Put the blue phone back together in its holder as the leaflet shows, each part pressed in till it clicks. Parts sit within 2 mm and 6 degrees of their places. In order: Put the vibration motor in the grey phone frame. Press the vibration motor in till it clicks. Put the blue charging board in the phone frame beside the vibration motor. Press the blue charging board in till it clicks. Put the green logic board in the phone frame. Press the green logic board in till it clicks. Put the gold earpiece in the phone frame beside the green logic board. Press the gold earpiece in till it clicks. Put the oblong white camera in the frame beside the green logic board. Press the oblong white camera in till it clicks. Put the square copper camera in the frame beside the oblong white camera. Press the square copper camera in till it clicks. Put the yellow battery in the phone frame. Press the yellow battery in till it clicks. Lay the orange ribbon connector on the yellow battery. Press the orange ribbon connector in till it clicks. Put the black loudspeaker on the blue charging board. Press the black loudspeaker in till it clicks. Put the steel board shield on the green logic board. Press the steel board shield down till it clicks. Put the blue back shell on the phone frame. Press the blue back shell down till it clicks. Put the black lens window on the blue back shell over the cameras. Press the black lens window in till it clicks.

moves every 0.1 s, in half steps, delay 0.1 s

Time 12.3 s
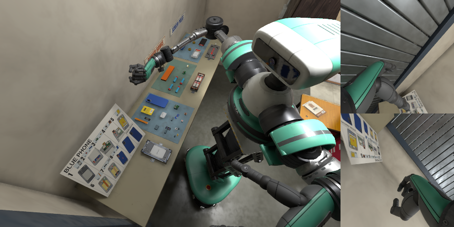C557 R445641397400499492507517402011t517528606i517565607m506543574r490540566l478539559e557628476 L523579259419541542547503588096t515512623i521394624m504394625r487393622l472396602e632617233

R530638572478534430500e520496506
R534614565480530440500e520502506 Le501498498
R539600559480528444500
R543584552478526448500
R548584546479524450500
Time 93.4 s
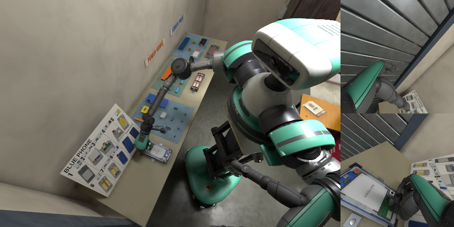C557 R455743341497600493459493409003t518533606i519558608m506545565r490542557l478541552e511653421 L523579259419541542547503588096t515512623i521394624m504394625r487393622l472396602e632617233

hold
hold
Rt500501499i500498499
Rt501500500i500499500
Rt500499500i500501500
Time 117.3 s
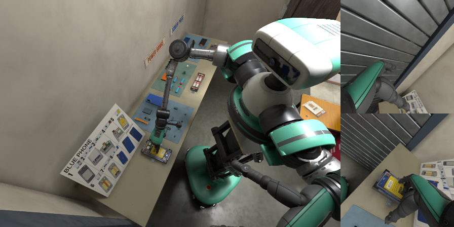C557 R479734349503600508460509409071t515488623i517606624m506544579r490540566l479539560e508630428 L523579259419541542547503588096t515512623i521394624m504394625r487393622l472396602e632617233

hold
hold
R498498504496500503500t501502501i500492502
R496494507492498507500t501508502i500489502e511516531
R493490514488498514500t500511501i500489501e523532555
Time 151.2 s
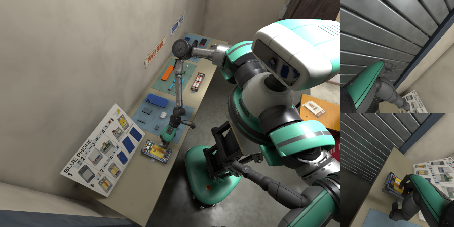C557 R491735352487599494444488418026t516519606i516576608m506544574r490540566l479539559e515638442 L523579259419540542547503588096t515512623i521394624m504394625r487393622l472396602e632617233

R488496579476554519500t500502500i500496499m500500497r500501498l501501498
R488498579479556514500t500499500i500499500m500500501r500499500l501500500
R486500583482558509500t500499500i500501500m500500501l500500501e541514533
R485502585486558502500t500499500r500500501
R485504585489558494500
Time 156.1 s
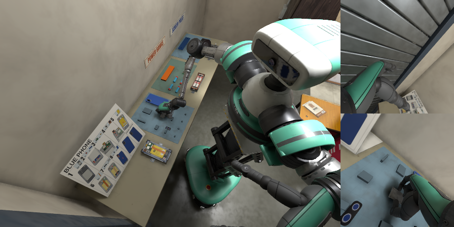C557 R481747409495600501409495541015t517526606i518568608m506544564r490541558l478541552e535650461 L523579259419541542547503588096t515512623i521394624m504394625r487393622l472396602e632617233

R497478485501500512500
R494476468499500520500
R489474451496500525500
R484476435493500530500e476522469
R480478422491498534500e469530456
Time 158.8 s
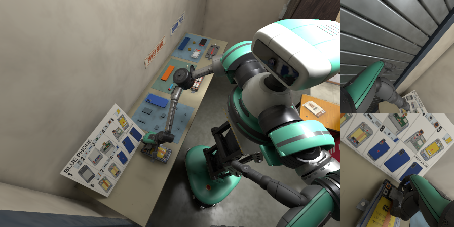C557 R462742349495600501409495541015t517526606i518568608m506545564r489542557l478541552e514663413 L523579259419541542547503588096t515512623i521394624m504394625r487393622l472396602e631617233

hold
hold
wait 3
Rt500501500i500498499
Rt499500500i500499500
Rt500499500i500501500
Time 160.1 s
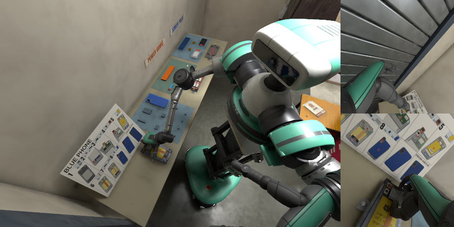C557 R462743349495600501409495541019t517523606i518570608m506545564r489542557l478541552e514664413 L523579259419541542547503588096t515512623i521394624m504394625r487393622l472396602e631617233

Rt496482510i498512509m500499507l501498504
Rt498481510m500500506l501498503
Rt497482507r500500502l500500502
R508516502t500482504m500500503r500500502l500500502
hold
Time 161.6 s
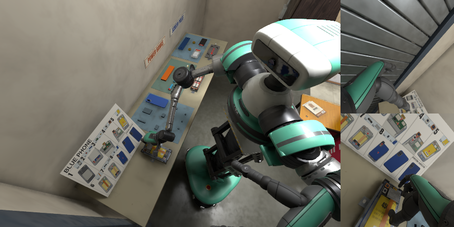C557 R464738348497600500409497541044t515505616i515585617m506543574r490541566l479539560e514662415 L523579259419541542547503588096t515512623i521394624m504394625r487393622l472396602e631617233

R515500492494500486500
R514500494496500491500e498494504
R514502494497500496500
R512502495
R508504497
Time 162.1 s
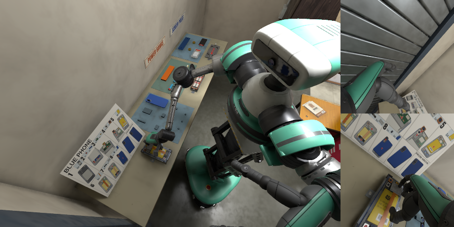C557 R469738345506600496409508541040t515509616i515585617m506543574r490541566l479539560e514662415 L523579259419541542547503588096t515512623i521394624m504394625r487393622l472396602e632617233

hold
hold
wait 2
R500502500
R500508500499500497500
R503514499
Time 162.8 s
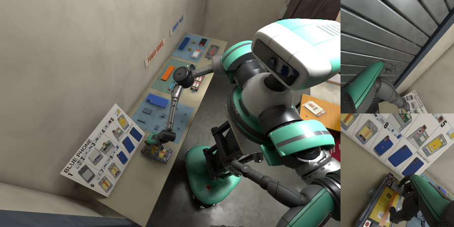C557 R470738345507600496409508541040t515509616i515585617m506543574r490541566l479539560e514662415 L523579259419541542547503588096t515512623i521394624m504394625r487393622l472396602e632617233

R503516499
R504526500
R506534501i500500501
R508538502i500501502
R510540503
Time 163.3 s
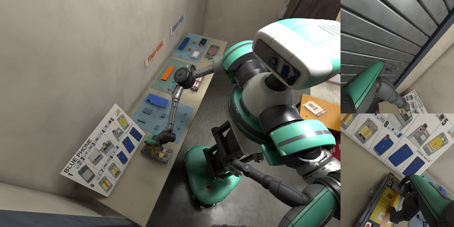C557 R470740345505600496409506541039t515509616i515583614m506543574r490541566l479539560e515664414 L524579259419540542547503588096t515512623i521394624m504394625r487393622l472396602e632617233

R511540501i501502505
hold
Ri501503506
Rt500501500i501503506
Ri501504507
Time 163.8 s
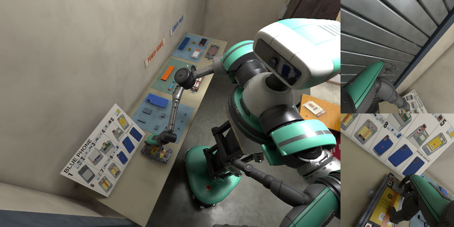C557 R469741345503600496409504541039t515509615i515583613m506543574r490541566l479539560e515664414 L524579259419540542547503588096t515512623i521394624m504394625r487393622l472396602e632617233

hold
R511538501t500499502i501506509
R510528503t500495507i503509513
R510514503t501489509i504512512
R507502504498498486500t499489506i505509508
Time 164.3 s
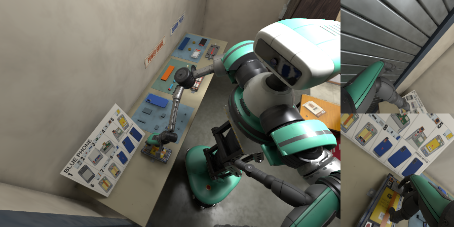C557 R470738345502600496409503541042t515506620i514583624m506543574r490541566l479539560e515664414 L525579259419540542547503588096t515512623i521394624m504394625r487393622l472396602e632617233

R500494509498496490500t501492502i505509501e495488518
R495488527495490506500i503508499e499482545
R498482546492482523500t500498500i500505499
R507482569490472536500i497507498
R511484583495464540500i496506498
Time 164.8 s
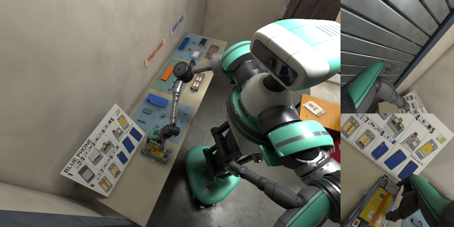C557 R470735351493600493405495532058t515496624i519593628m506543574r490541566l479539560e515661424 L522579259419541542547503588096t515512623i521394624m504394625r487393622l472396602e631617233

R510488593501458541500
R505492598507456538500e549464605
R501496602513454532500e553456598
R497498605519452524500e559452590
R501500606525452517500e564452581
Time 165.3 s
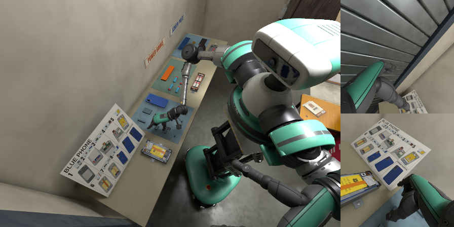C557 R470732377464593490407463492058t515495624i515594627m506543574r490541566l479539560e526652452 L523579259419541542547503588096t515512623i521394624m504394625r487393622l472396602e632617233

R501498606527454512500e565450570
R501502606529454504500e564452559
R498502607532454499500
R496504606534454495500
R495508604533454493500
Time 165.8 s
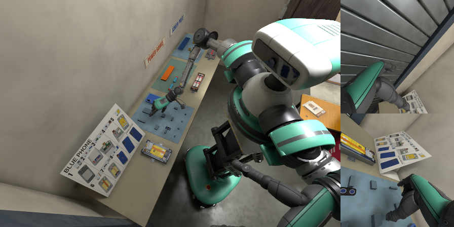C557 R470732406461592499424467444058t515495624i515594627m506543574r490541566l479539560e543640470 L523579259419541542547503588096t515512623i521394624m504394625r487393622l472396602e632617233

R496508593529458493500
R497510584524462492500
R498512580523466494500
R499518579522466493500
R498518569518470496500
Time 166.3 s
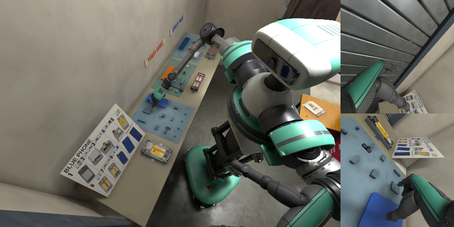C557 R469735431465593510448490415058t515495624i515594627m506543574r490541566l479539560e552636474 L523579259419541542547503588096t515512623i521394624m504394625r487393622l472396602e632617233

R498514546513480498500
R499510527507488499500
R499506511
hold
hold
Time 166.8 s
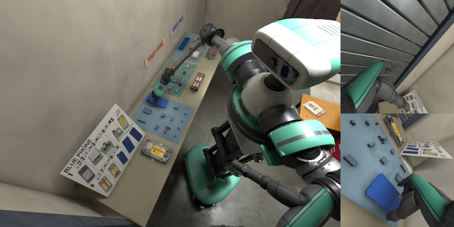C557 R469738440465593513461498408058t515495624i515594627m506543574r490541566l479539560e553637474 L523579259419541542547503588096t515512623i521394624m504394625r487393622l472396602e632617233

hold
hold
R500508500
R500516500500502500500
R500522500
R501522498
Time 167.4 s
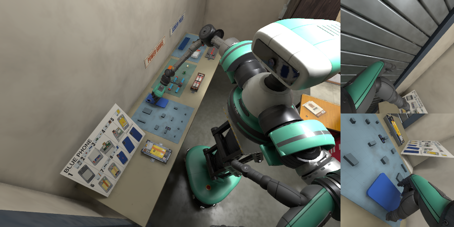C557 R469740440465593513460498408058t515495624i515594627m506543574r490541566l479539560e552638474 L523579259419541542547503588096t515512623i521394624m504394625r487393622l472396602e632617233

R501518498
R500514500
hold
R500502500
hold
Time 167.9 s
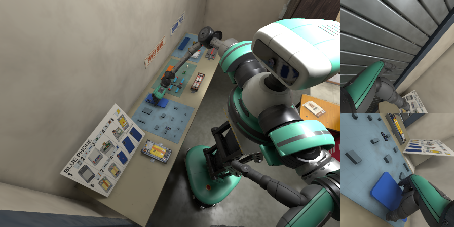C557 R469744440465593513460498408058t515495624i515594627m506543574r490541566l479539560e550640473 L523579259419541542547503588096t515512623i521394624m504394625r487393622l472396602e632617233

hold
Rt500506500i500503498
hold
Rt500506500
Rt500504499i500505498
Rt500506501i500502500m500500499r500500499l500500499
Rt500511501i500496501m500500497r500500497l500500498
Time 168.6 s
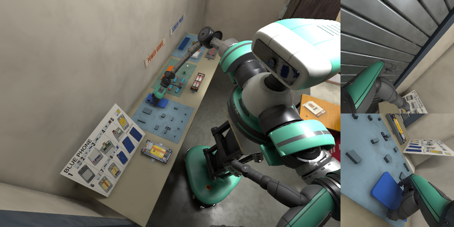C557 R469744440465593513460498408053t515501624i515595627m506543574r490541566l479539560e550640473 L523579259419541542547503588096t515512623i521394624m504394625r487393622l472396602e632617233

Rt500514501i500489501l501500497
Rt500511501i500488502m500500497r500500497
Rt501511500i501487502m500500497r500500497l501501497
Rt501512500m500500497
Rm500500497r500500497l500500498
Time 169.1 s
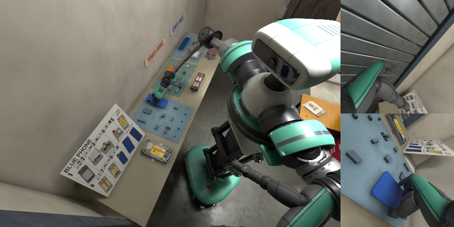C557 R469744440465593513460498408049t515505625i515594627m506543570r490541562l479539556e550640473 L523579259419541542547503588096t515512623i521394624m504394625r487393622l472396602e632617233

Ri500488501m500500497r500501497l500500498
hold
Rm500500497r500501497l500501498
hold
Rm500500497r500501498l500501498
hold
Rm500501498r500501499l500501499
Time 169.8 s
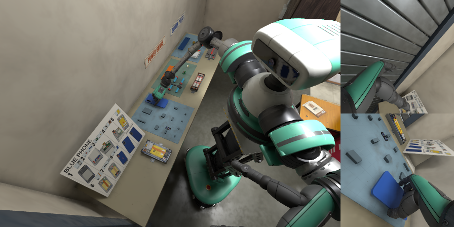C557 R469744440465593513460498408049t515505625i515593627m506543564r490542557l478541552e550640473 L523579259419541542547503588096t515512623i521394624m504394625r487393622l472396602e632617233

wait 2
R500492500
R500484500
R499480502
R500482500
R500488500
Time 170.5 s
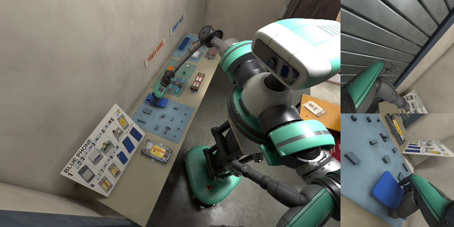C557 R469742440465593513460498408049t515505625i515593627m506544563r490542556l478541551e551639473 L523579259419541542547503588096t515512623i521394624m504394625r487393622l472396602e632617233

hold
hold
hold
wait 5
R501490489499500502500
R501482476
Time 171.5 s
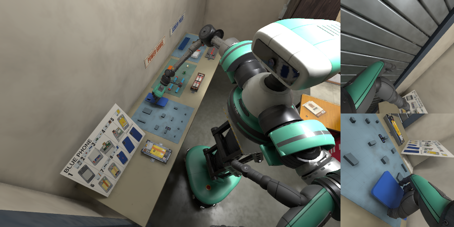C557 R469740440465593513460498408049t515505625i515593627m506544563r490542556l478541551e552638474 L523579259419541542547503588096t515512623i521394624m504394625r487393622l472396602e632617233

R502476454496500503500
R504474432494498503500t500513499m500501500
R506474415492498503500
R505476403489498503500
R505482401487498502500
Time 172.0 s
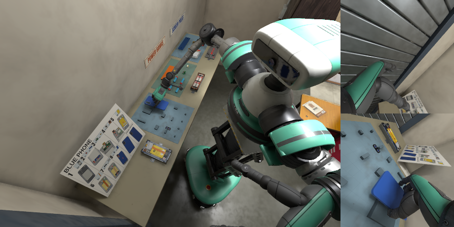C557 R470734426463592509461493408049t515505624i515593627m506545562r490542556l478541551e551636474 L523579259419541542547503588096t515512623i521394624m504394625r487393622l472396602e632617233

R505488403486498502500
R505490401484496501500e449492473
R507492397484496501500e442490469
R506492395486496502500e440494464
R507498395489498499500e445504462
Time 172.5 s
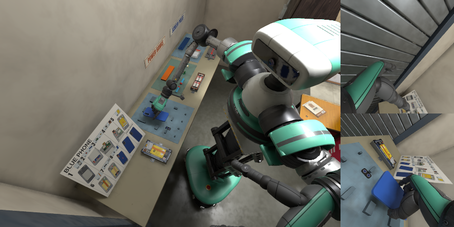C557 R471731399461592496464480409049t515505624i515593627m506545563r490542556l478541551e540635468 L523579259419541542547503588096t515512623i521394624m504394625r487393622l472396602e632617233

R505500396492500498500e445510455
R506502395e442512447
R506502395501500498500e437508435
R506508395505500498500e435504425
R504512394513502498500e433502408
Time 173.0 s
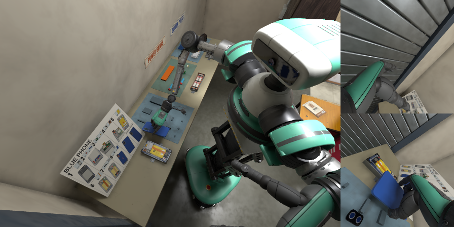C557 R472731370462592491464476410049t515505624i515593627m506545563r490542556l478541551e524636455 L523579259419541542547503588096t515512623i521394624m504394625r487393622l472396602e632617233

R504514394520504497500e438508395
R505518403522504496500e448506396
R506522420524504497500e462512401
R505518444521504500500e476512424
R504512466513504500500e489512451
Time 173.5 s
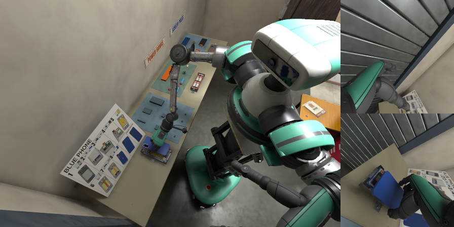C557 R473736345464593508461493408049t515505624i515593627m506545563r490542556l478541551e509638428 L523579259419541542547503588096t515512623i521394624m504394625r487393622l472396602e631617233

R502508488507502499500e496506478
hold
hold
hold
hold
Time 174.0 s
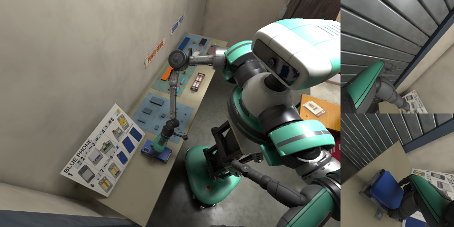C557 R474738341465593515460499409049t515505624i515593627m506545563r490542556l478541551e507640422 L523579259419541542547503588096t515512623i521394624m504394625r487393622l472396602e632617233

R498504499499502502500
R496508498
R498510499499502502500
R500508500
R500506500
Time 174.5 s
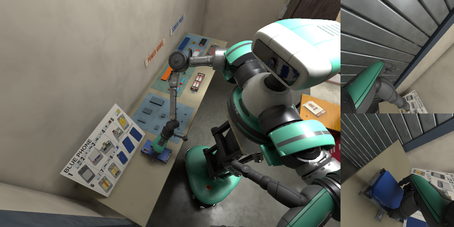C557 R473740340464592515458498409049t515505624i515593627m506545563r490542556l478541551e507641421 L523579259419541542547503588096t515512623i521394624m504394625r487393622l472396602e632617233

R500502500
hold
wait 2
Rt500506500i500494501
Rt499500500i500499500
Rt500499500i500501500
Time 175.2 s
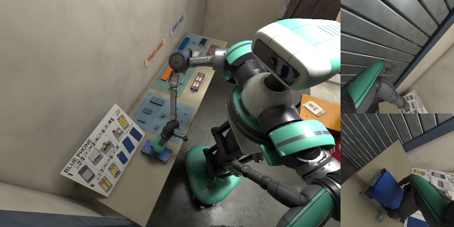C557 R473740340464592515458498409050t515505624i515594627m506545563r490542556l478541551e508642421 L523579259419541542547503588096t515512623i521394624m504394625r487393622l472396602e632617233

Ri500501500
R500496500
R500488500
R500480500
R500476500
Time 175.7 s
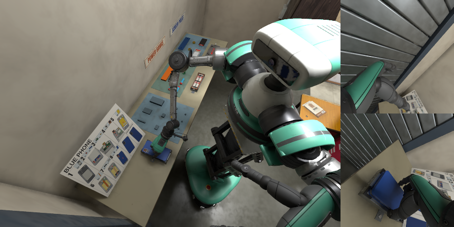C557 R473739340464592515458498409053t515503624i515596627m506545563r490542556l478541551e508641422 L523579259419541542547503588096t515512623i521394624m504394625r487393622l472396602e632617233

R503478506i500499500
R507486517
R511492526504500497500i500499500
R514496530510502494500e503492515
R514498530513504493500t500501501i500499501e503494515
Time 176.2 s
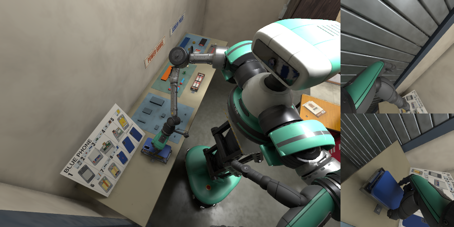C557 R475735344465592516458500409052t515503624i515595626m506545563r490542556l478541551e508638425 L523579259419541542547503588096t515512623i521394624m504394625r487393622l472396602e632617233

R514500525511504492500t500502501e503500511
R513502523507502495500e504502514
R510502519t500502500i500498500e507506517
R506504514t501503500i500503499m500498511r500498509l501498508e507512513
Rt501509500i500498500m500498509r500498507l501498506
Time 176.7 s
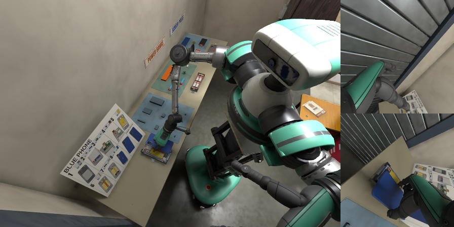C557 R478735351470592523456508410052t515502625i515593627m506545563r490542556l478541551e509638430 L523579259419541542547503588096t515512623i521394624m504394625r487393622l472396602e631617233

Rt501515500i500493501m500499504r500500503l501499502
Rt500492500i500505498m500500504r500499503l500500502
Rm500500502r500500502
Ri500510497m500500503r500499503l500499503
Ri500506498m500500502r500500502l500500502
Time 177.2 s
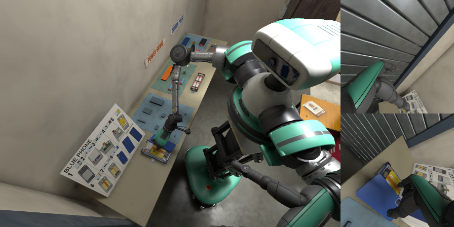C557 R478735351470592523456508410052t515501625i515591628m506543573r490540565l479539558e510639431 L523579259419541542547503588096t515512623i521394624m504394625r487393622l472396602e632617233

Ri500505498
Ri500505498
Ri500505498
Ri500505498
Ri500505498
Ri500505498
Ri500505498
Ri500504498
Ri500504498
Ri500504498
Ri500504498
Ri500504498
Ri500505498
Ri500505498
Ri500505498
Ri500504498
Ri500504498
Ri500504498
Ri500504498
Ri500504498
Ri500504498
Ri500504498
Ri500505498
Ri500505498
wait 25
Ri500504498
Ri500504498
Ri500504498
Ri500504498
Ri500504498
Ri500504498
Ri500504498
Ri500504498
Ri500504498
Ri500504498
Ri500504498
Ri500504498
Ri500504498
Ri500504498
Ri500504498
Ri500505498
hold
hold
hold
Ri499504498
Ri499504498
Ri500504498
Ri500504498
Ri500504498
Ri500504498
Ri500504498
Ri500504498
Ri500504498
Ri500504498
Ri500504498
R501498503496500498500i500504498
R502498505492500498500i500505498
R504498509486500497500i500505498
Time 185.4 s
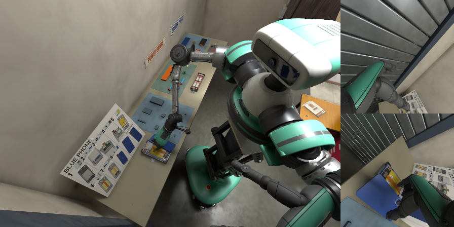C557 R478735351470593523457508410055t515498625i515592627m506543575r490540566l478539560e510639431 L523579259419541542547503588096t515512623i521394624m504394625r487393622l472396602e632617233

R506496510481500497500
R504496514478500495500i500504498
R502496513476500494500i500504498
R505498512474498493500i500504498
R503496511476498494500i500504498
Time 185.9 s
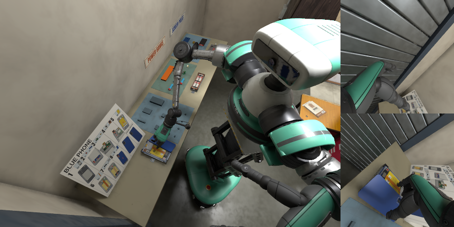C557 R480735353474596506456494410055t515498625i515593627m506543575r490540566l478539560e515641441 L523579259419541542547503588096t515512623i521394624m504394625r487393622l472396602e632617233

R504498514476500494500i500504498
R504498514476500494500i500504498
R504498514474498493500i500504498
R504496514474498493500i500504498
R504498514478500495500i500504498
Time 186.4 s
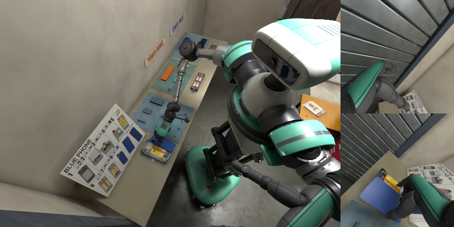C557 R481734356479596484457476413055t515498625i515592627m506543575r490540566l478539560e524647452 L523579259419541542547503588096t515512623i521394624m504394625r487393622l472396602e632617233

R503498511480500496500i500505498
R503498508484500496500i500505498
R502498505488500498500
R500500504492500498500i500504498
Ri500504498
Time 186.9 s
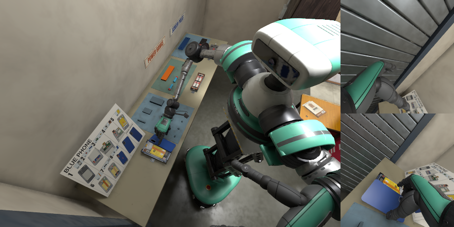C557 R482733358483593468456464418055t515498625i515593627m506543575r490540566l478539560e533654457 L523579259419541542547503588096t515512623i521394624m504394625r487393622l472396602e632617233

Ri500504498
Ri500504498
Ri500504498
Ri500504498
Ri500504498
Ri500504498
Ri500508498
Rt500497499i502511497m500501509
Rt500494499i505509498m499510530
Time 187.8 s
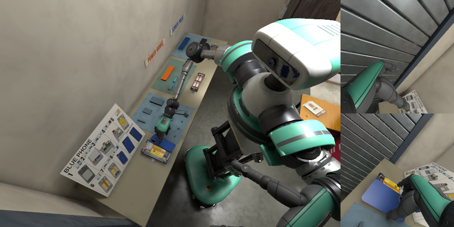C557 R482734358484593466456463418055t515498625i515593627m506543575r490540566l478539560e533654458 L523579259419541542547503588096t515512623i521394624m504394625r487393622l472396602e632617233

Rt500492499i506509498m499538547
Rt500493499i506508498m500553541
Rt500496499i504506498m501548520
Rm501525503
Rm501515499
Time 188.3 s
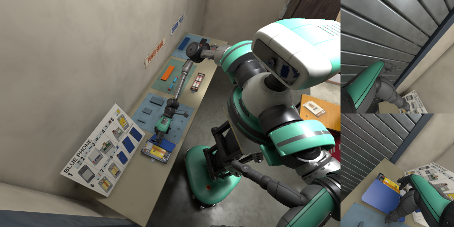C557 R482734358484593466456463418094t515489623i523605624m505591626r490540566l478539560e533654458 L523579259419541542547503588096t515512623i521394624m504394625r487393622l472396602e632617233

Rt500499500
hold
hold
hold
hold
R499506497t500502501i500494501m500498500
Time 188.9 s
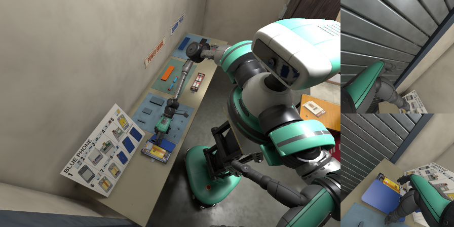C557 R482734358484593466456463418096t515488623i524606624m506606625r490540566l478539560e533654458 L523579259419541542547503588096t515512623i521394624m504394625r487393622l472396602e632617233

R498512495t500507501i500491501m500492500
R498516495t500510501i500492501m500489500
R498518495t500507501i500495500m500495500
R497518494m500496500
R498518495
